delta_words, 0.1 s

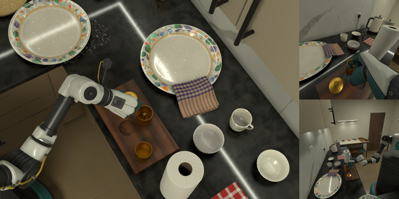R 26 1285 584, 26 87 41, 88 -4 -48, 11, tips 15 29 124, 15 65 126, 6 44 74, -10 42 64, -22 39 59. Camera 1404, 6 91 42, 100 -6 0

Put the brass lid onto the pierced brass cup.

R left 13 down 5 away 11 tipaway 8 cw 4 tipright 3 close 1t500500500i500500500m500500500r500499501l500500500
